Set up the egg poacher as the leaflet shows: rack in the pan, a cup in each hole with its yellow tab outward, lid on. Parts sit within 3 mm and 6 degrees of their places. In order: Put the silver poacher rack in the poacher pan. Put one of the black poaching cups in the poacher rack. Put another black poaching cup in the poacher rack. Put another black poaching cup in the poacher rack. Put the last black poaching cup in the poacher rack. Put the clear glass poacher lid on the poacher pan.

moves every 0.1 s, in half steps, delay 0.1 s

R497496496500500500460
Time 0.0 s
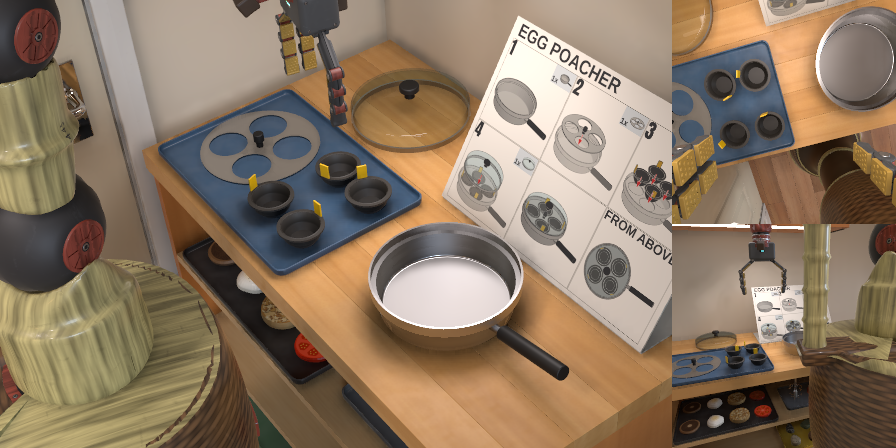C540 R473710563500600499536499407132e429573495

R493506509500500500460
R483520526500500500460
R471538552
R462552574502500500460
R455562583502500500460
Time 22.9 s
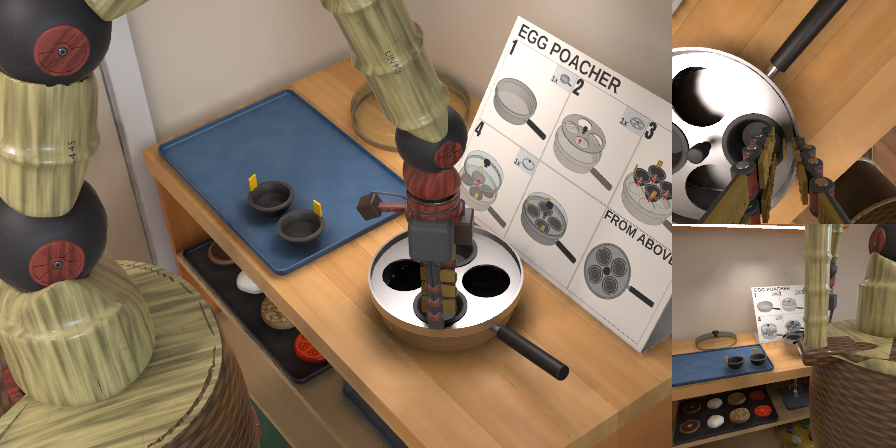C540 R507759508499600499480499402018e467595489

R476446528500486500500
R451458553500474500500
R436478575500466500500
R431494584500464500500
R429504586500464502500
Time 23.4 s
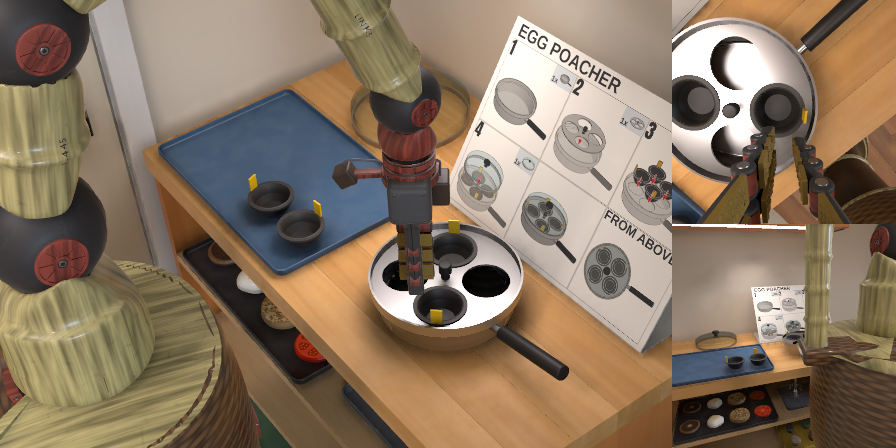C540 R499750518500600499495499400018e457588492

R429504586502466502500
R429504584504466501500
R427504585504464501500
R427504585502464502500
R427504585502464502500
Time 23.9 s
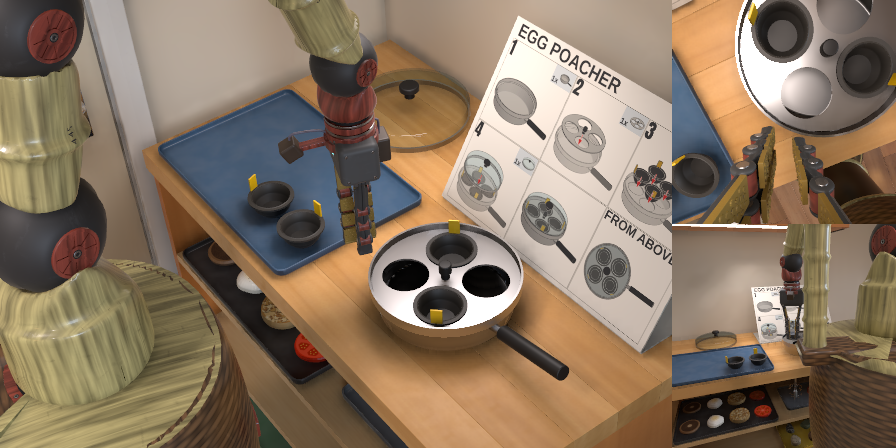C540 R482751540500600499526499403018e448589504

R427504587502466502500
R429504586502466502500
R429504584502464502500
R429504584502464502500
R427502587504466501500
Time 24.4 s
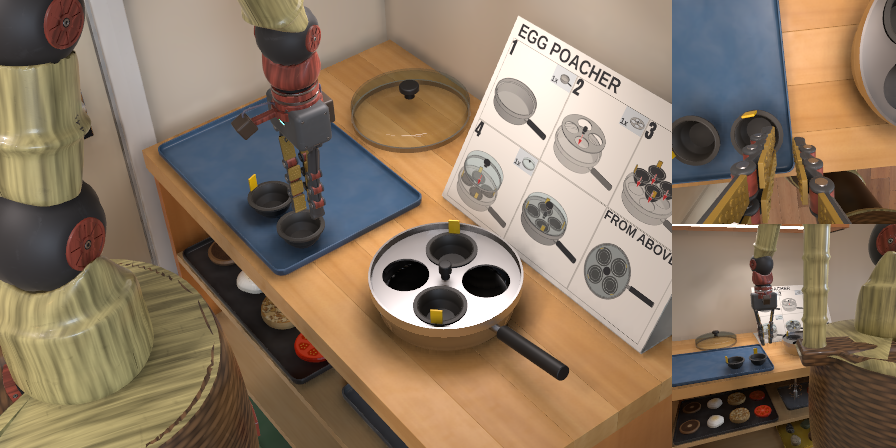C540 R464753562500600498554499416018e439593517

R427504587502466502500
R429504584502464502500
R430504582502466502500
R442502566502472502500
R456500550502480502500
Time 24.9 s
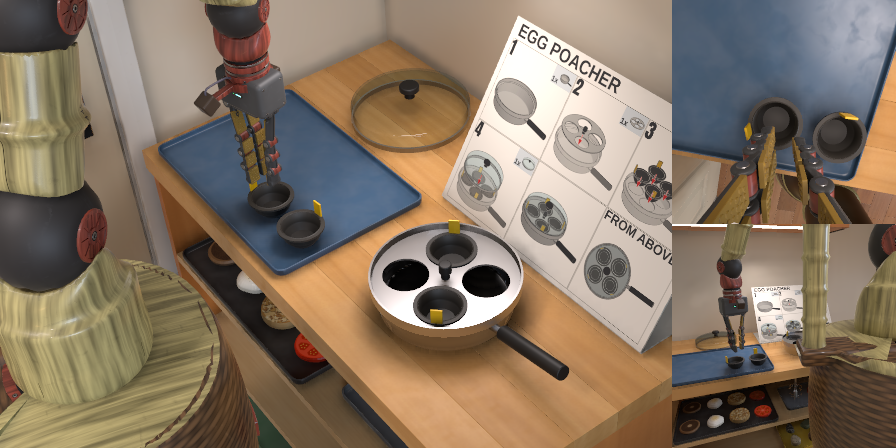C540 R447755584500600499576499435018e429597529

R477498523502488502500
R491496507
hold
hold
hold
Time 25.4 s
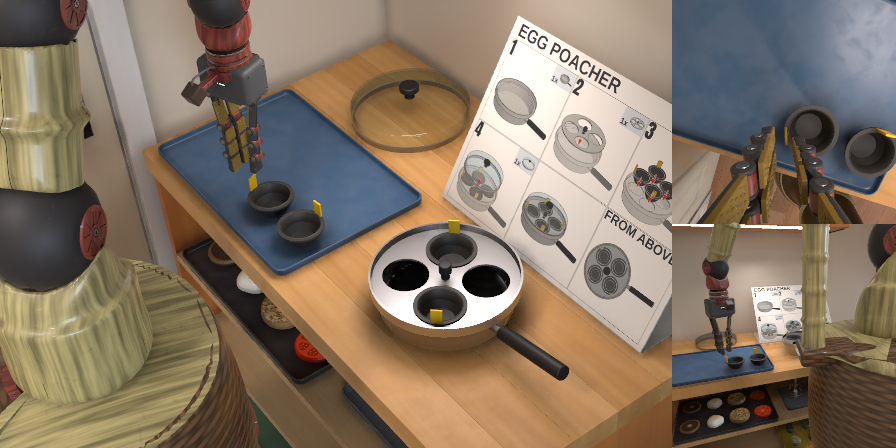C540 R441755591500600500582500443018e426599532

R502514498500502500500
R503528495500504500500
R503538495
R502532498502502500482
R499522496
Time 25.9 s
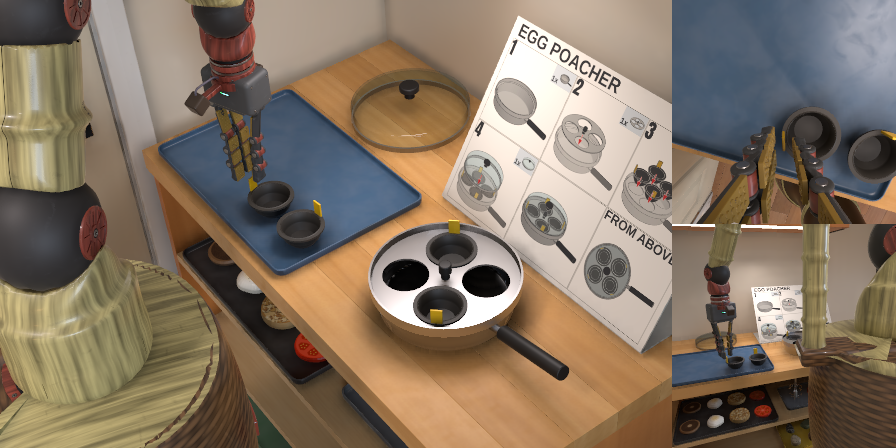C540 R442760591500600500581500442018e427603535

R497508496
R498500498
hold
hold
hold
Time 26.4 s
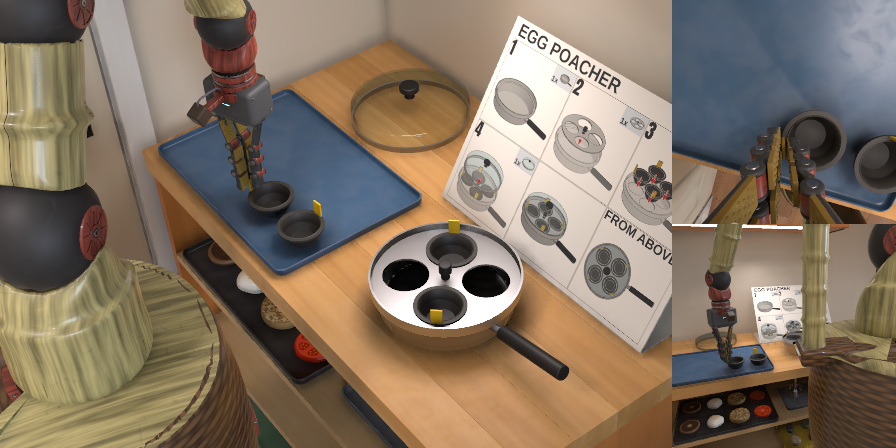C540 R442764591500600500581500441003e427605536

hold
R499492496
R499474496
R499450496
R501418496500496500500
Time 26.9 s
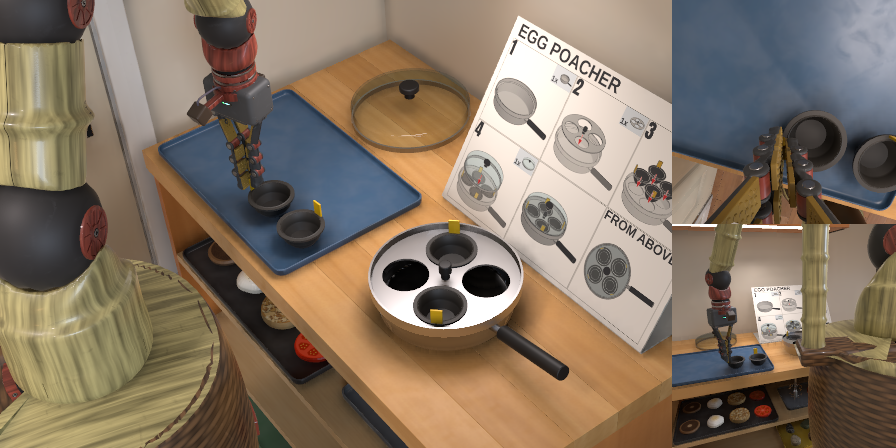C540 R442762590500600500581500441002e427604536

R506400487500492500500
R528408466500488500500
R550434439498486498500
R568466420498484500500
R575488415498482500500
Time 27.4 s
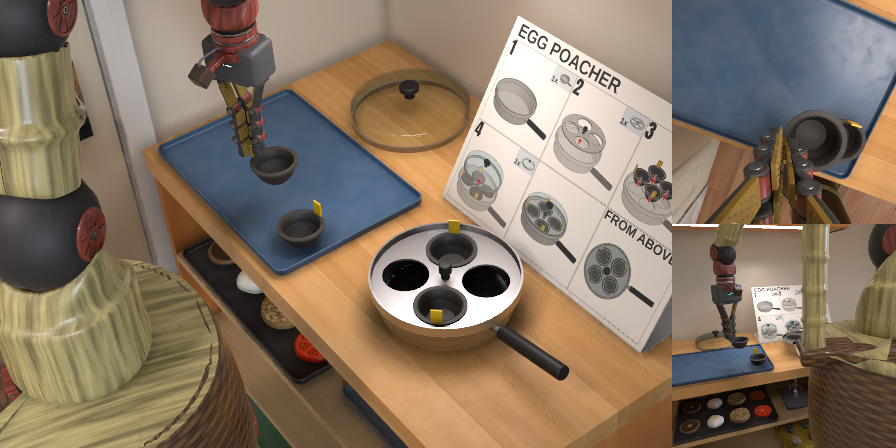C540 R447743584500600501585501448002e427591522

R575502411498482498500
R573502411498482498500
R572502409500482498500
R574502409500482498500
R574502409499484496500
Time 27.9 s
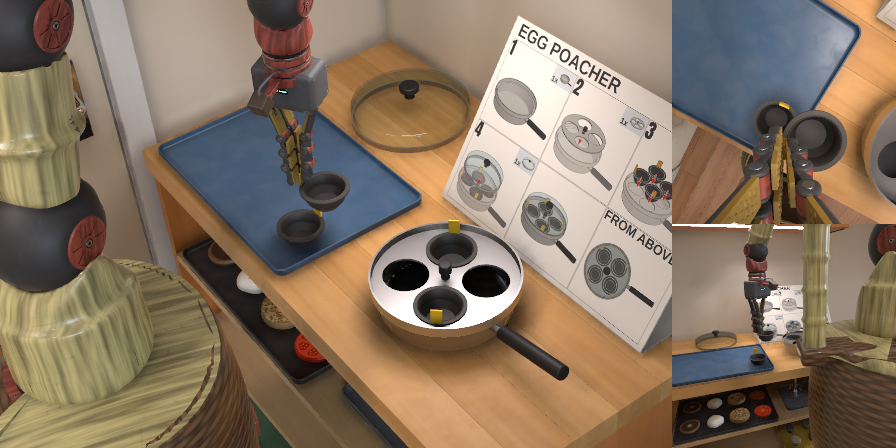C540 R466742563499600501592501462002e436587510

R574502409497484496500
R573502411498482498500
R571502414498482498500
R561502427498486498500
R545500445498490498500
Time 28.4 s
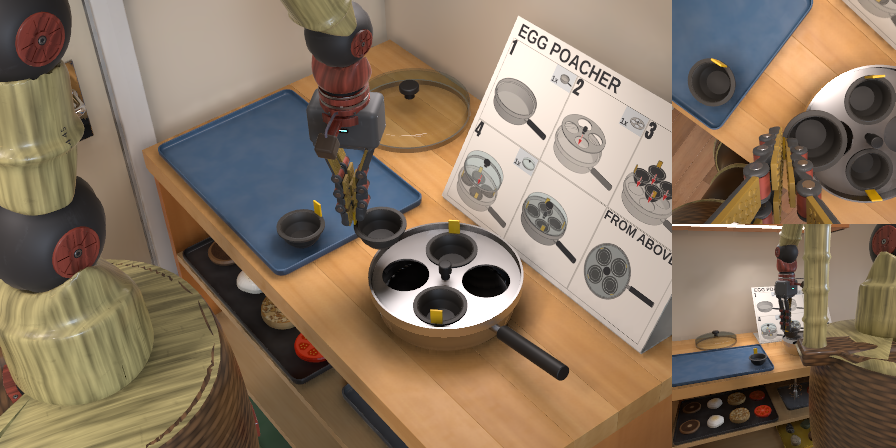C540 R484743541499600501597501476002e445585500

R522500471
R507498489
hold
R500496498500500498500
hold
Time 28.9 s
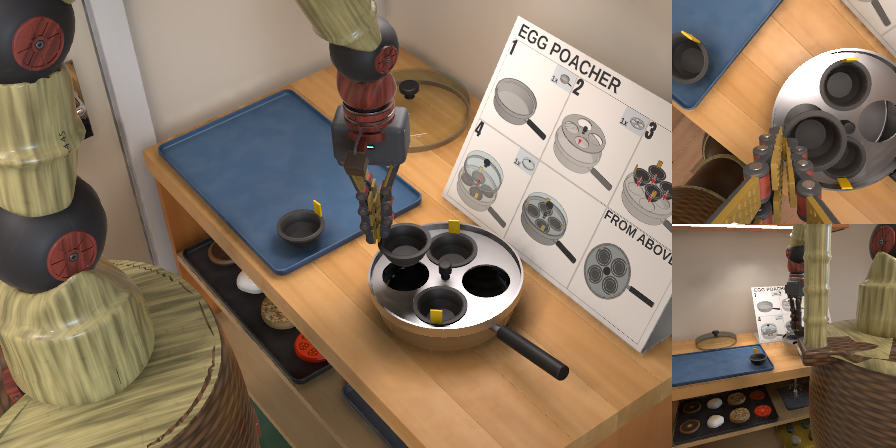C540 R490744534500600500598500480002e448586497

hold
R498518498
R496540501
R496562501
R498566500502500498500
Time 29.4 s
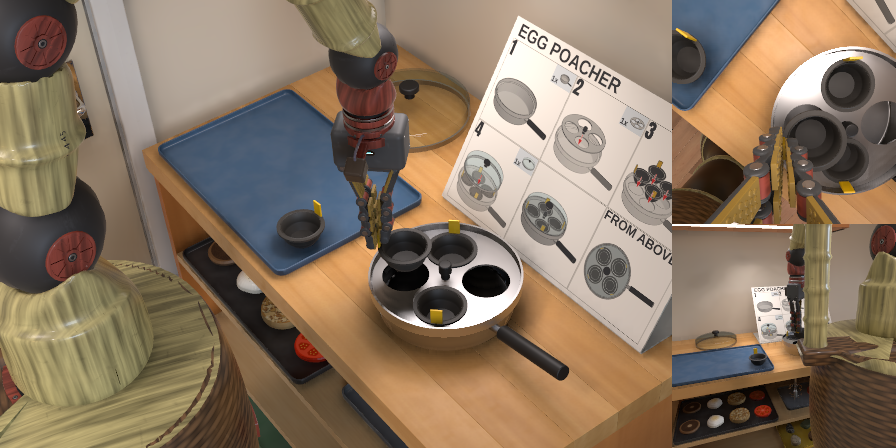C540 R490748534500600500598500480002e450588499

R497554496
R497532494502500498512
R499510496
R497502496
hold
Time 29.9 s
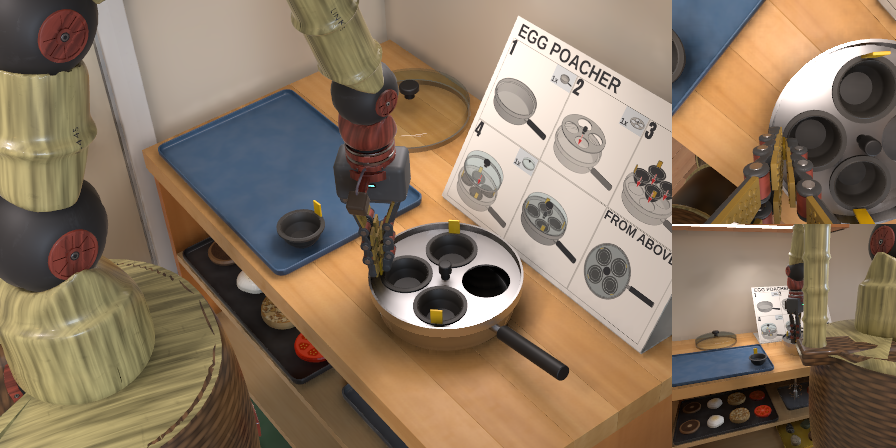C540 R490759535501600500598499480002e456595504

hold
hold
hold
hold
R498478498
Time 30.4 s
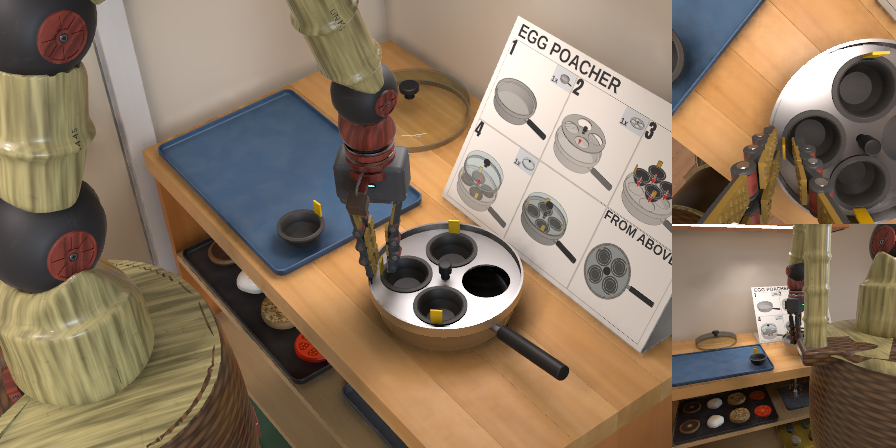C540 R490759535501600500598499480017e456595504

R496458501500498500500
R490448514500486500500
R478456529500472500500
R468474547500464500500
R465494555500462502500
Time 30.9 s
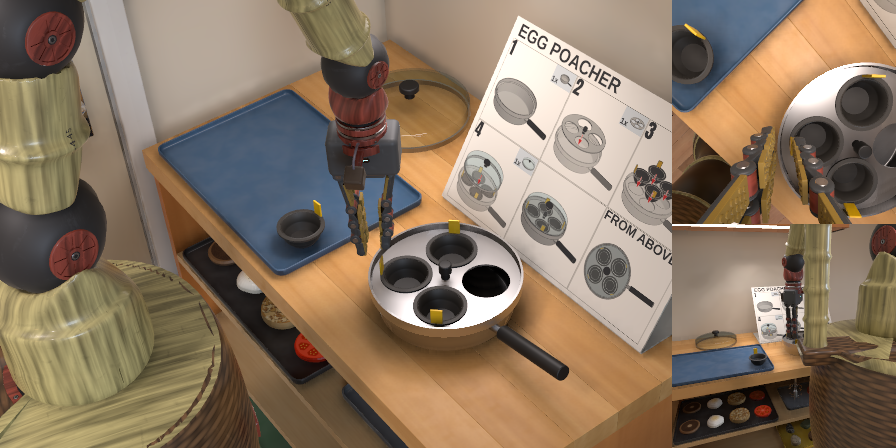C540 R487751539501600500600499493018e450590502

R464504559500462502500
R463506557500462500500
R461506556500462500500
R461506556502462502500
R461506558502462502500
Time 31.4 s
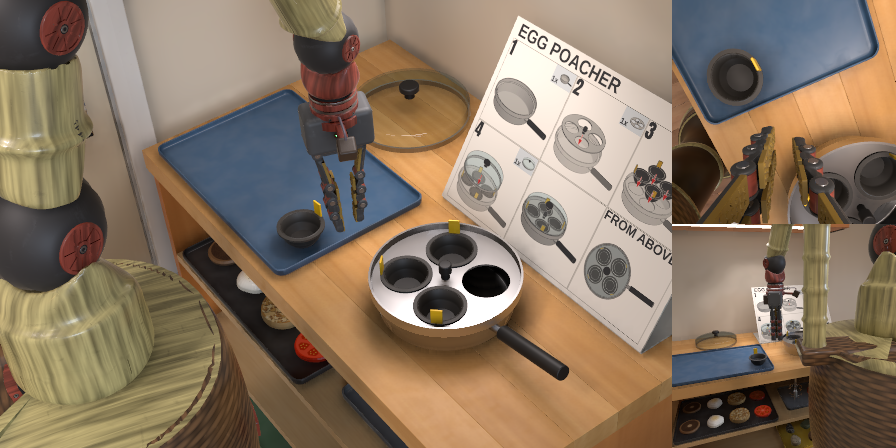C540 R478752554501600499596500526018e446592511

R461506558502462500500
R463504557502464500500
R463506554500464502500
R470504545500470502500
R478502531502478500500
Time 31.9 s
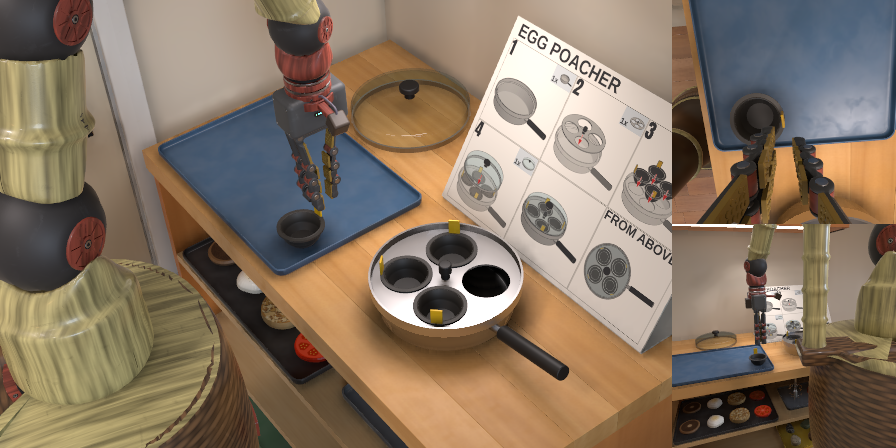C540 R469755569500600499583500556018e441596520

R488498516
R496496503502496502500
hold
hold
hold
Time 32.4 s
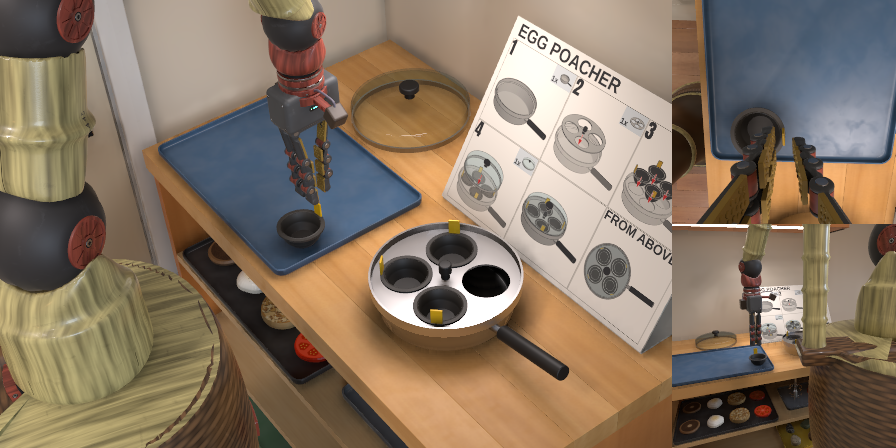C540 R467755572500600500579500562018e440597522

R498512498
R498526498
R497536496
R500530498500500498482
R499522496
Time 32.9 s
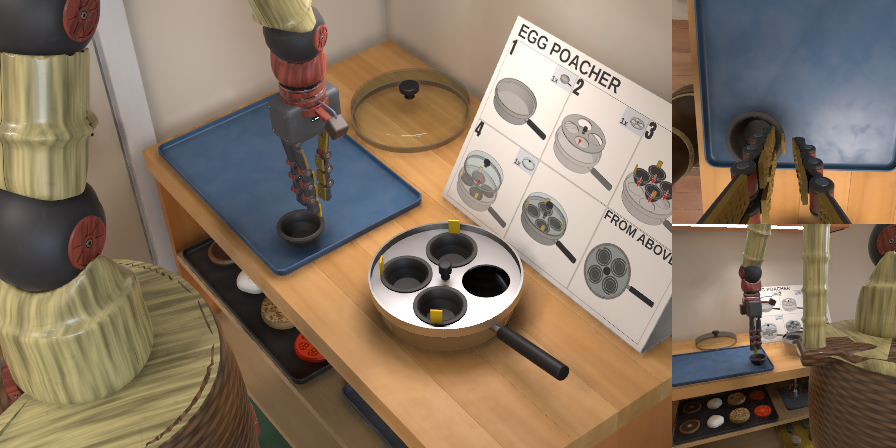C540 R467761573500600500579500562018e442600525

R497510496
hold
hold
hold
hold
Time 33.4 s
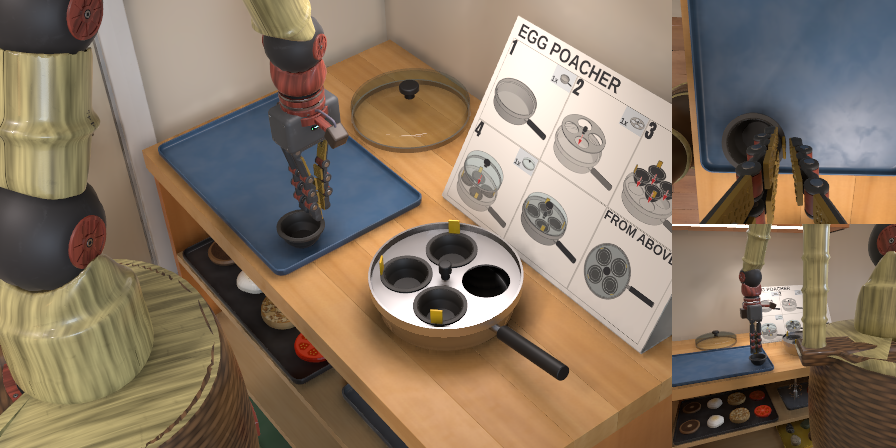C540 R467763572500600500579500562008e442602527

hold
R500494498
R500476498
R499452496
R501420496502506500500
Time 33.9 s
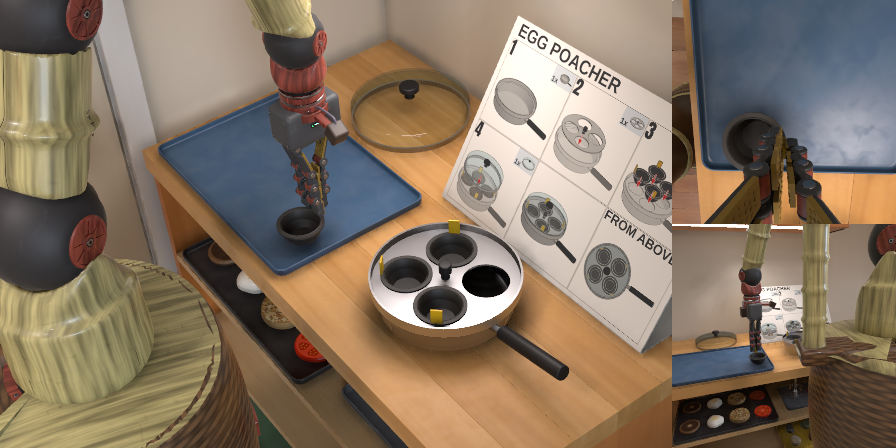C540 R467761573500600500579500562002e442602526

R507404489500512502500
R529410476500520502500
R557432458498526500500
R579464443498530500500
R588484437498532500500
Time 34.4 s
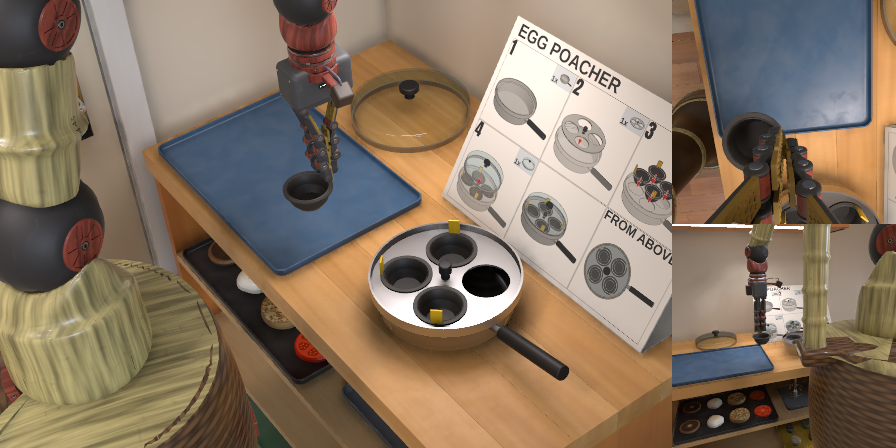C540 R474742567500600501587499549002e440590513

R590498435498532500500
R590500435498532498500
R588502434500530498500
R588502432500530498500
R590502433500532498500
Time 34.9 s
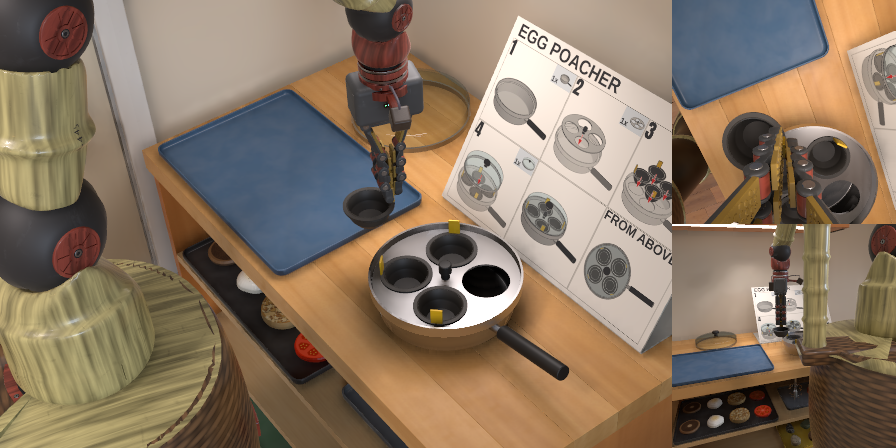C540 R497742551499600501597501524002e450589505

R590502433498532498500
R590502433498532498500
R590502433498530498500
R590502435500530498500
R586502436500530498500
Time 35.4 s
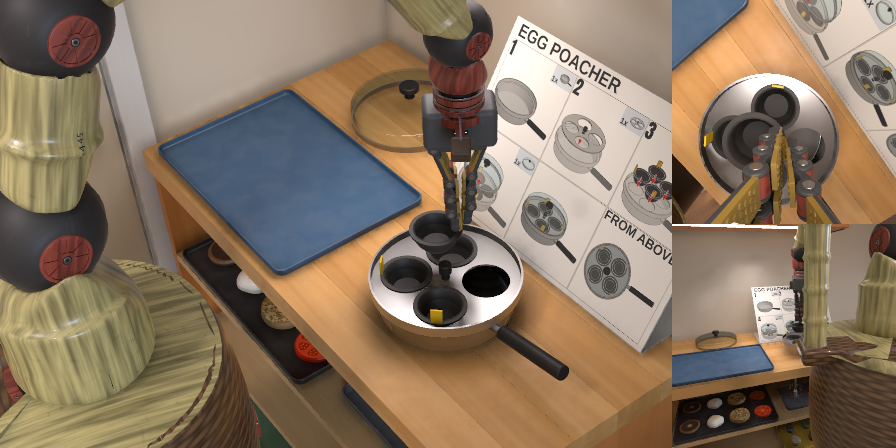C540 R520743535499600500600501497002e462592498

R571500446500526498500
R551498461498518498500
R525498478
R507498491
hold
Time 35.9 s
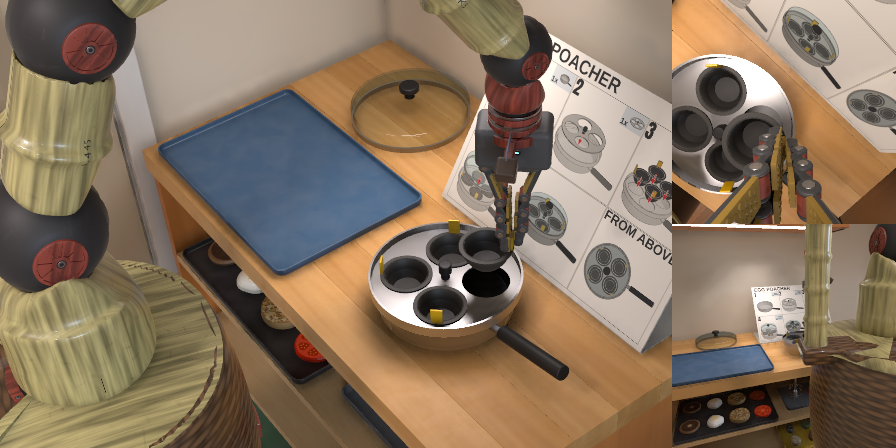C540 R534743525500600500598500481002e470596493

hold
R499498496502502500500
R499498496
hold
Re520498511
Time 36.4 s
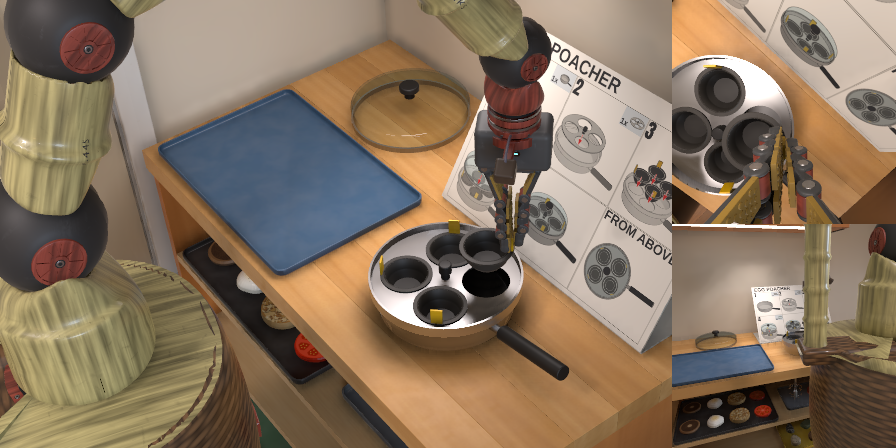C540 R534743525500600500598500480002e470596493

hold
hold
hold
R498518498
R498540498498500500500
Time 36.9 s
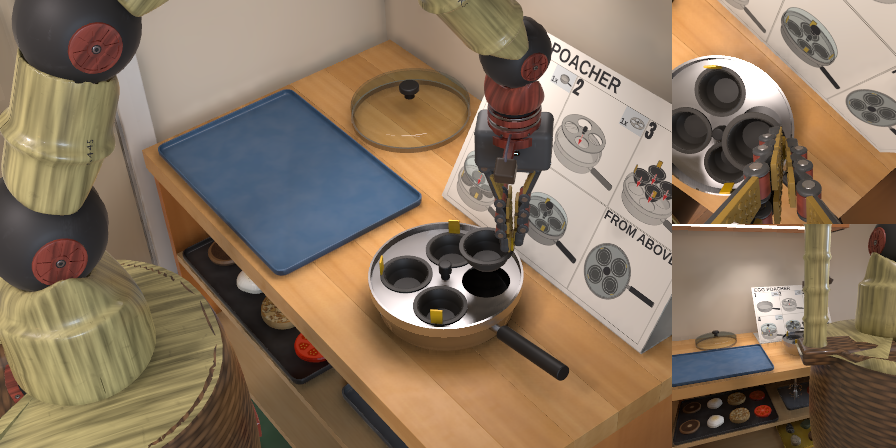C540 R534744526500600500598500480002e471595493

R498562498498498502500
R500564500
R498554498
R497532496502500498512
R497512496
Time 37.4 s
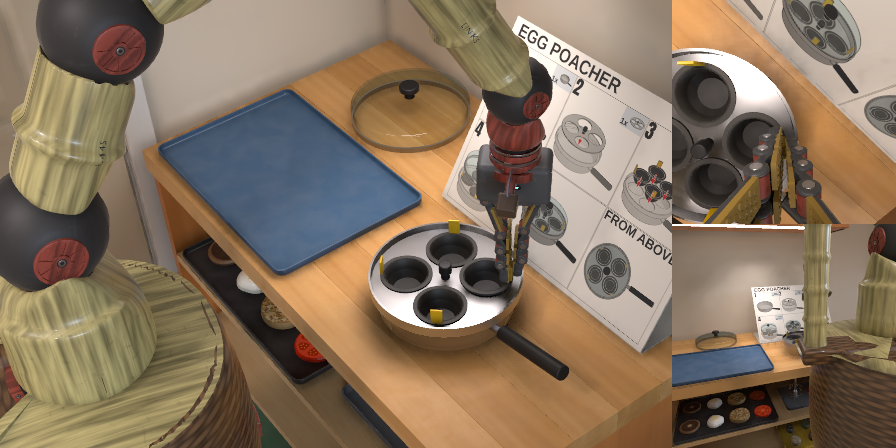C540 R534758526499600499598501481002e478604497

hold
hold
hold
hold
hold
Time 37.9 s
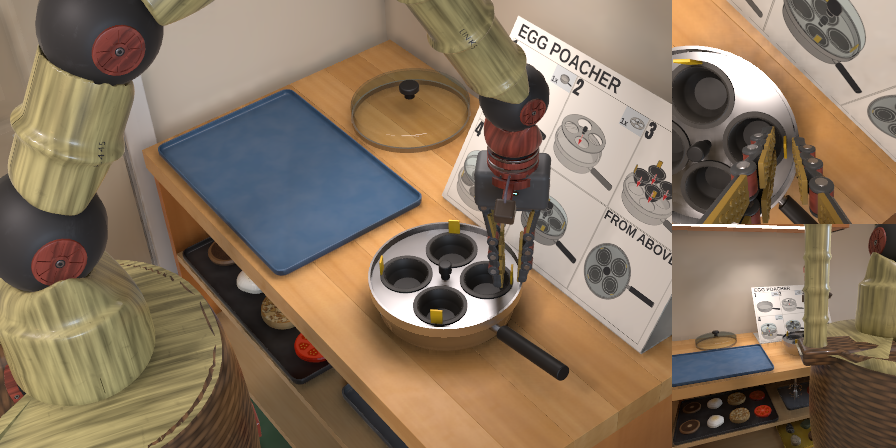C540 R533759526499600500598500481018e478605498

hold
R500474498500500500532
R495452505
R476442534
R450458563
R437478587
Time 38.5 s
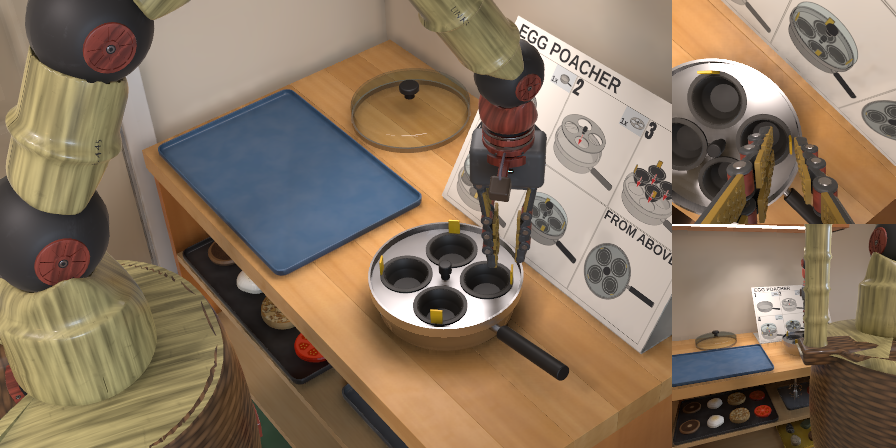C540 R531751530500600500598500481026e474600497

R439494597
R443500601
R447502600
R449500602
R452502604
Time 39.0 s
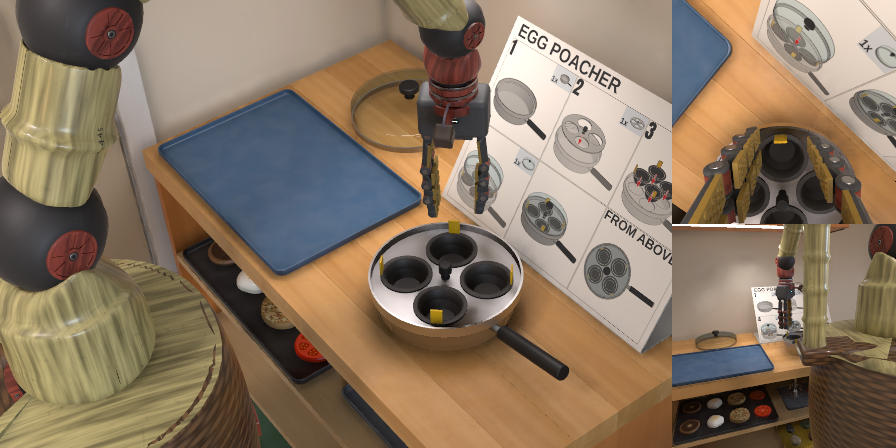C540 R516751555500600499598500481050e466600510

R456500607
R463500610
R467500612
R471502611
R477500612
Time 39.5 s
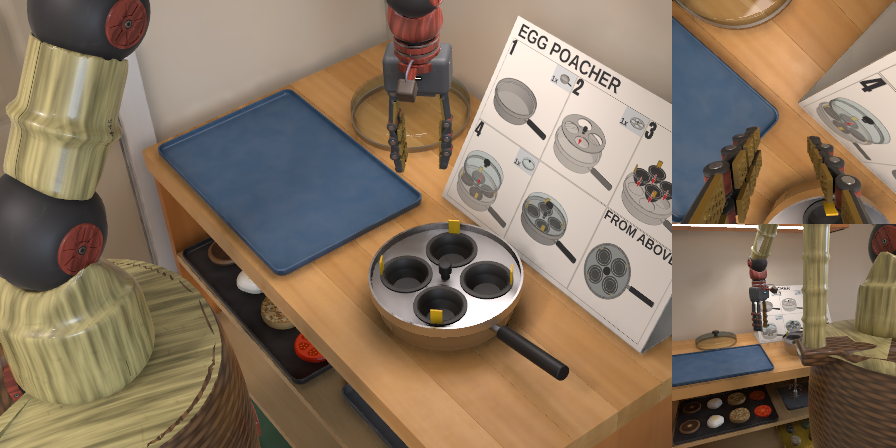C540 R507752584500600498598500481050e460606525

R481502612
R485500613504500499500
R489500613
R495500614
R499500613
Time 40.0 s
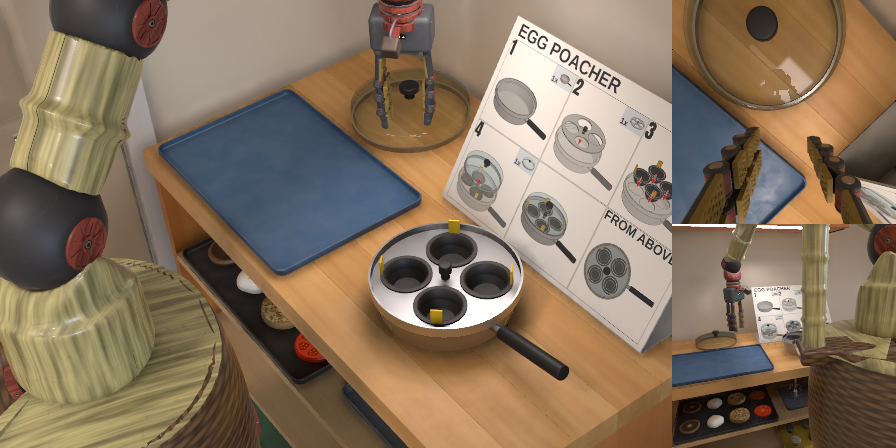C540 R503753613500600499598500481050e458619540

R503500613
R505500610
R506500590
R507500564
R506496531
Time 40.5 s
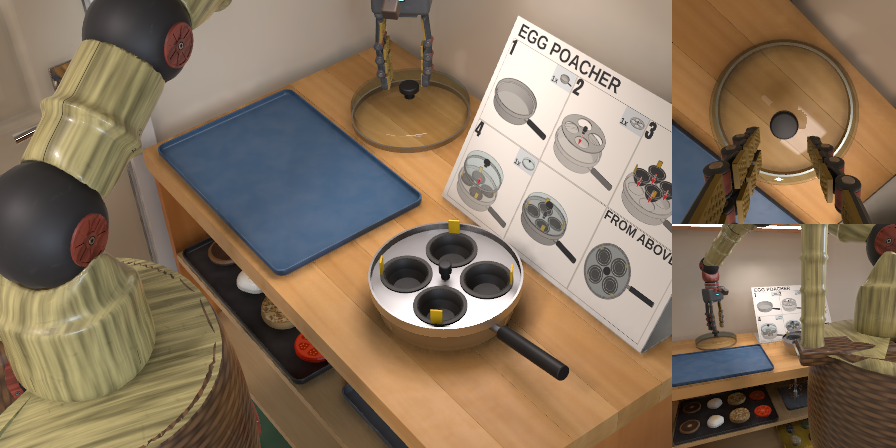C540 R504754640500600499598500481050e458640554

R501494508
hold
hold
hold
hold
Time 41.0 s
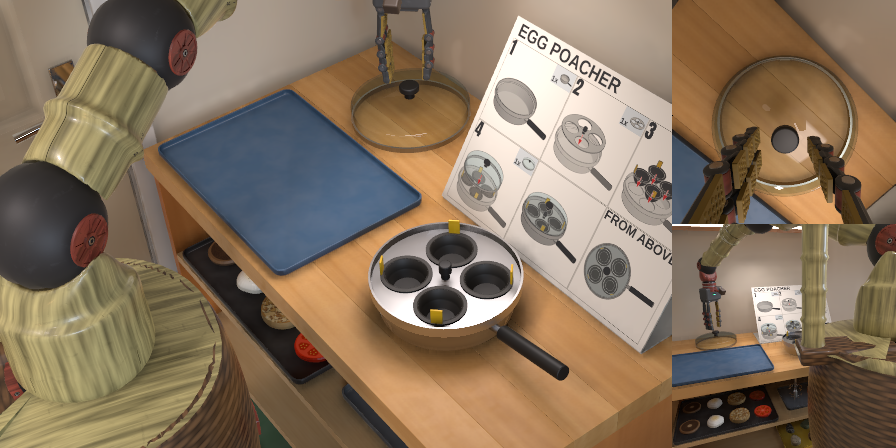C540 R505754643500600500598500481050e458645556

R499512496
R501526494
R501538494
R499534496502500500460
R497522496502500500460
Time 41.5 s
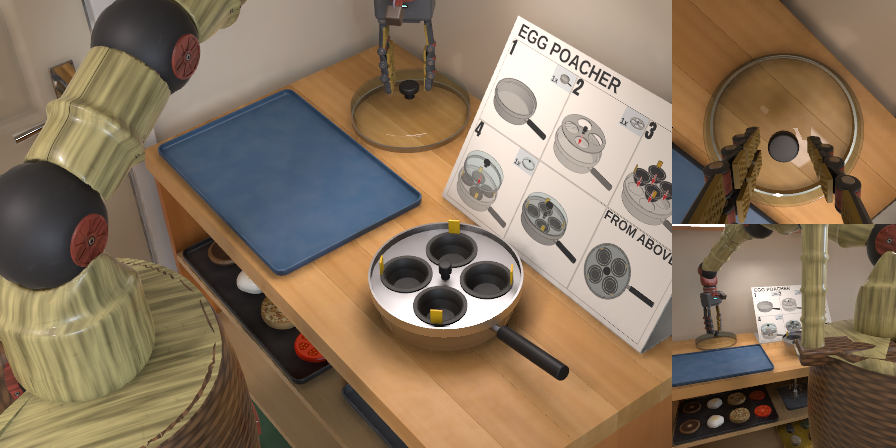C540 R505760643500600500598500481050e459649556

R497508494500500500460
hold
R497496496500500500460
R497496496500500500460
R497496496500500500466
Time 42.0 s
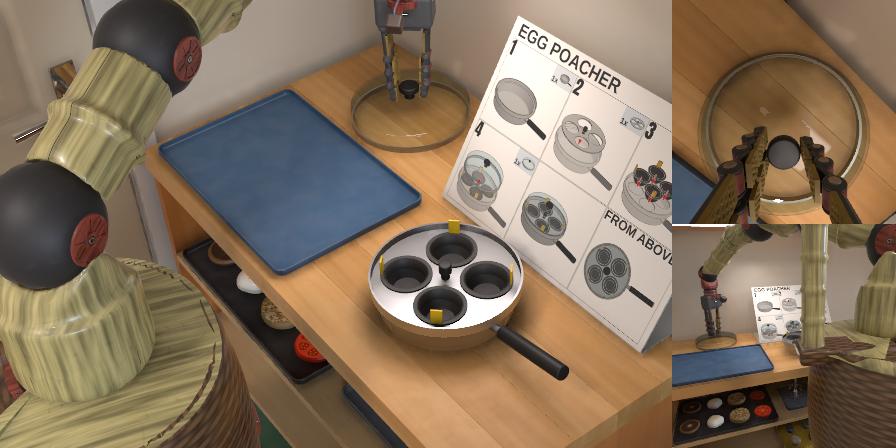C540 R505762643500600500598500481033e459651557

hold
R499492496
R497472494
R494448489
R481434466
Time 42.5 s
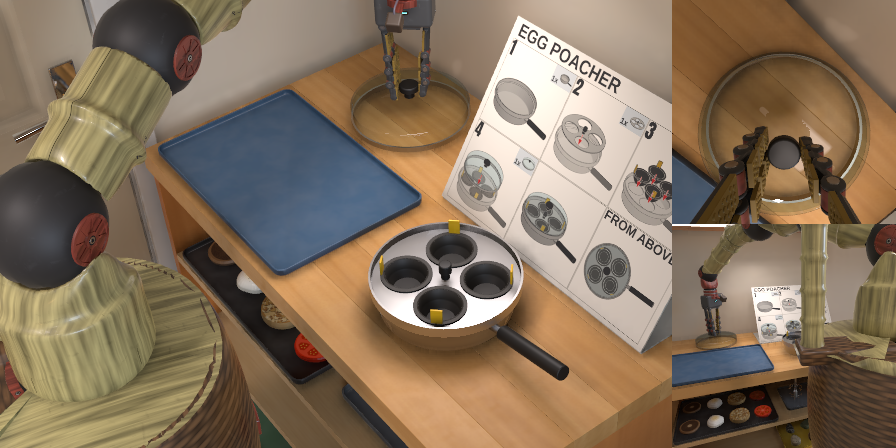C540 R505761643500600500598500481032e459650557

R467438434
R455448409
R454452397
R457462391
R465464390
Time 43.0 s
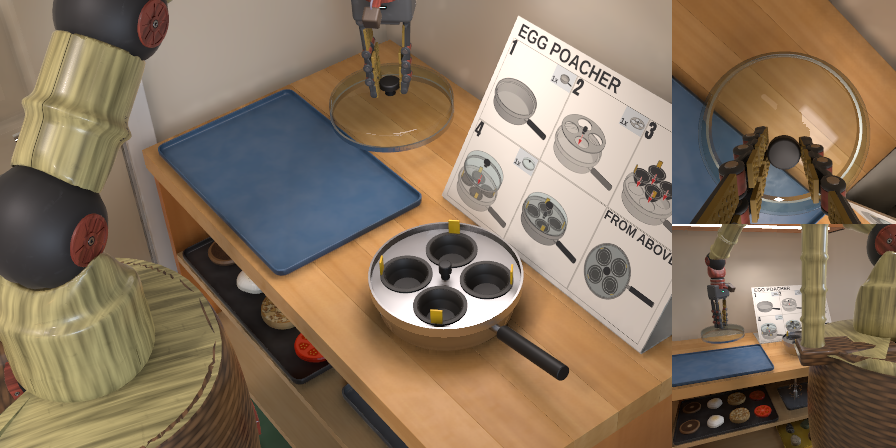C540 R496748624501600501598500481032e454623546

R473464389
R476462386
R482466383
R490470380
R500480379
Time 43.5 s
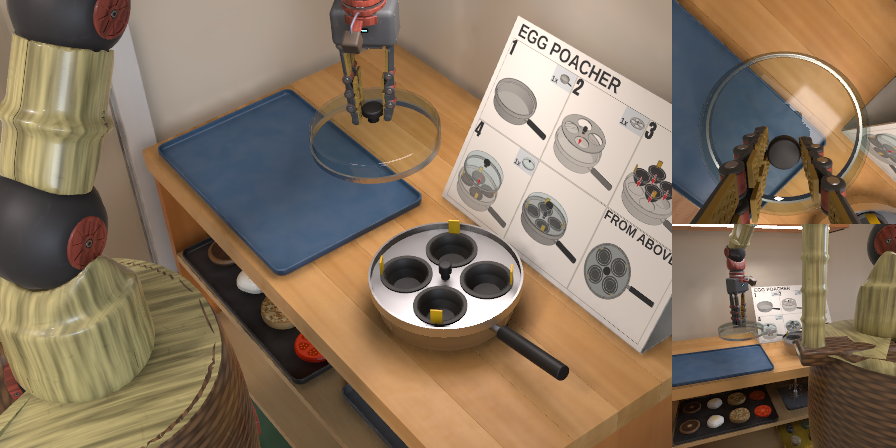C540 R490741596500600501598500481032e449602529

R508486380
R516492381
R524496382
R532498383
R541498385
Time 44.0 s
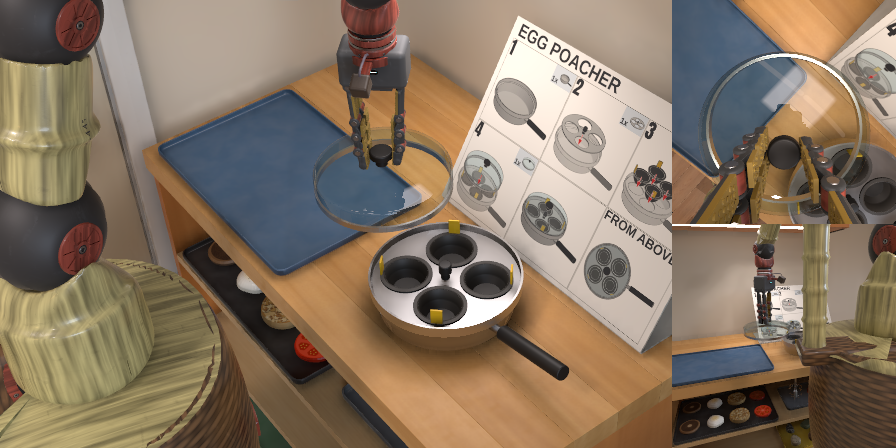C540 R493739566500600501598501481032e448592513

R547498389
R552498390
R557496397
R558496405
R548498425
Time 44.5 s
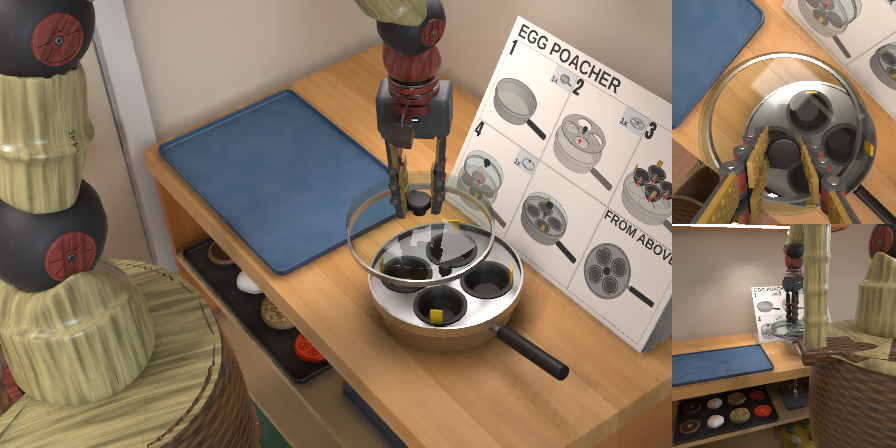C540 R506740539499600501598501481032e454588499

R534496451
R517496475
hold
R500496498500500498500
R500494498
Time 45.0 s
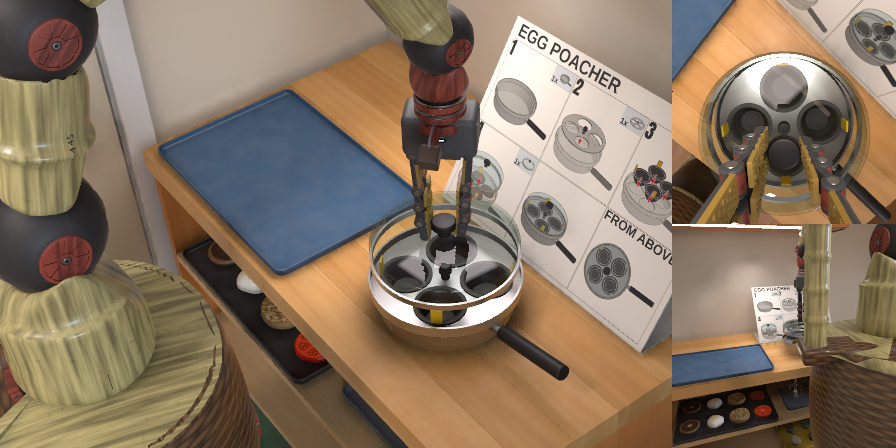C540 R512740530500600500598500481032e457588494

hold
hold
hold
hold
R499494496
R499494496
